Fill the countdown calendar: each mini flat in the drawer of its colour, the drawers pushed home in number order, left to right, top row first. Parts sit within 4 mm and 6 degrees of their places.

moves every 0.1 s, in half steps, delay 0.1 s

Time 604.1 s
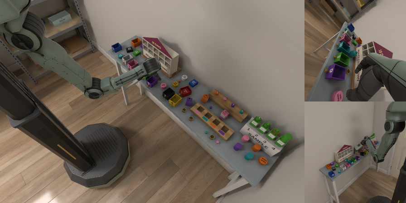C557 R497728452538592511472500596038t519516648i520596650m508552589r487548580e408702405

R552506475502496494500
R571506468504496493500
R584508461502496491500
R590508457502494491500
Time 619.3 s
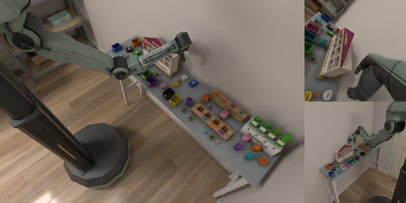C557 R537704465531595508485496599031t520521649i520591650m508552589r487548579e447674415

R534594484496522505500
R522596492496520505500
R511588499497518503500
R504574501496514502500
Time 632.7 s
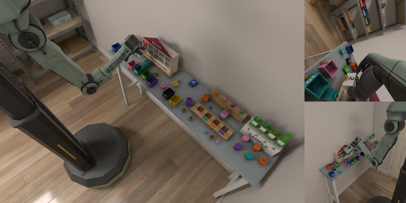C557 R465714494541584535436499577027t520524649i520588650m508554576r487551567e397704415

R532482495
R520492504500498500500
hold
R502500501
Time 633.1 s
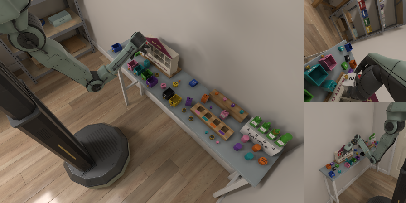C557 R472711494540584535435499576027t520524649i520588650m508554576r487552567e405701418

hold
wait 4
R502500501
R503500503501500498500
R505502504503500497500
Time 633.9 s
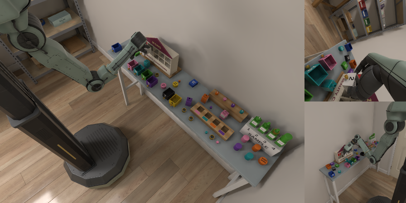C557 R472711494541584535435500576027t520524649i520588650m508554576r487552567e405701418

R507502504504500495500
R512502507
R512502510503500500500
R511500509
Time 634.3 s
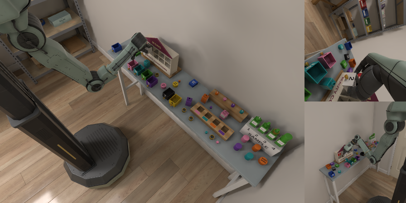C557 R474711495543583537435500576027t520524649i520588650m508554576r487552567e405701418

R508498506
hold
hold
R500500500
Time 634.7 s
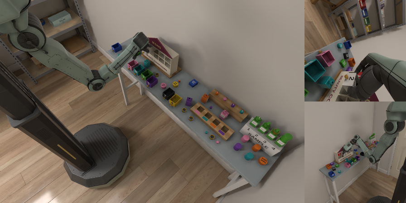C557 R475711496542583538435499576027t520524649i520588650m508554576r487552567e407700418

hold
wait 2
R502500501
R505500504
R509498508
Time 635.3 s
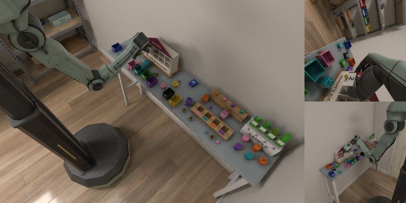C557 R476711497542582538435499576027t520524649i520588650m508554576r487552567e407700418

R514498509
R512500507
R506500505
hold
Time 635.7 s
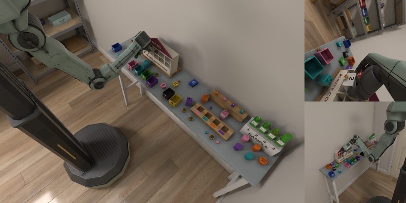C557 R478711499542583538435499576027t520524649i520588650m508554576r487552567e409699420

hold
hold
R502500501t501507499i500493499
Rt501500500i500499500
Rt500499500i500501500
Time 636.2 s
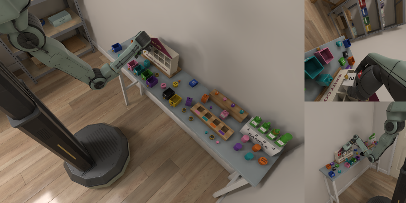C557 R478711499542582538435499576028t520524649i520588650m508554576r487552567e409699420

hold
Rt499500500i500501500
Rt500499500
Rt500495500i501505500m500500501r500500501
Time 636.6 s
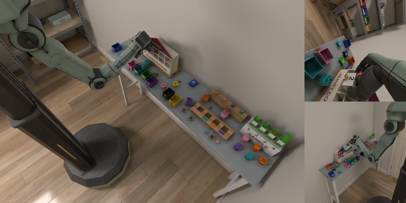C557 R478711499542582538435499576031t520522649i520590650m508554576r487552567e409699420

Rt500493500i500507500m500499506r500498506
Rt500495500i500505500m500499507r500497508
Rm500500507r500497508
Rm500500507r500499506
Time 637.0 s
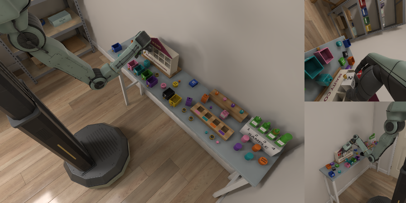C557 R478711499542582538435499576039t520517649i520596650m508553582r487549574e409699420

Rm500499506r500500504
hold
Rm500499502
Rr500500501
hold
R500498500498498499500
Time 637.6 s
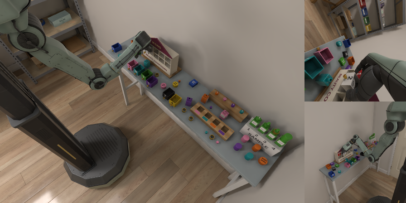C557 R478711499542582538435499576039t520516649i520596650m508552589r487548579e409699420

R500494500495500496500
R499492502492500491500
R496494505489500485500
R494496508487500484500
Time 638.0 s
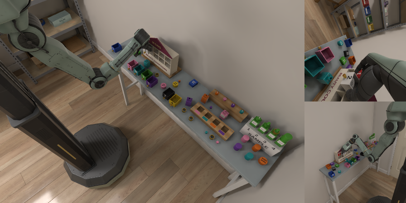C557 R478710499546582534435505576039t520516649i520596650m508552589r487548580e409699421

R492498509486500483500
R488498511484500482500
R484498513482500480500
R480500515481500479500
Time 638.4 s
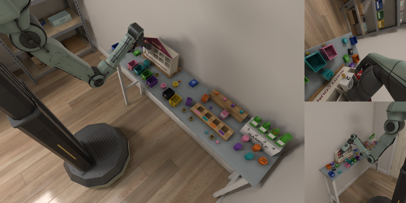C557 R476709501559577524437525574039t520516649i520596650m508552589r487548580e406699425

R479506516481498476500
R483512517481498476500
R487516515479498478500
R490516515481498482500
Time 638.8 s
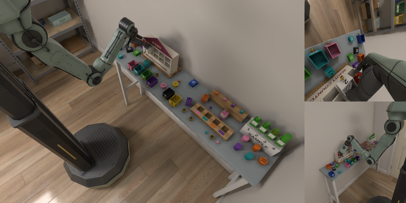C557 R474711504570570514442544568039t520516649i520596650m508552589r487548580e402700427

R494516516484500484500
R495512512489500488500
R494506508494498492500
R496502502497498495500
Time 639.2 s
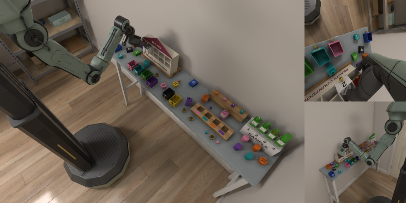C557 R473714506577563508447557562039t520516649i520596650m508552589r487548580e398700430

hold
R500500500
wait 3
R506506502
R512514505
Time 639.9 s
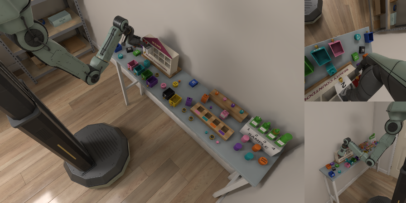C557 R472714506578562508447559562039t520516649i520596650m508552589r487548580e397700430

R515520507
R515522507
R509518505
R503512500
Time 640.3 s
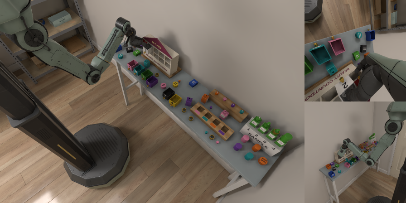C557 R475718508578562508448559562039t520516649i520596650m508552589r487548580e398700430

R500506500t500501500
hold
Rt501502500
Rt501503500
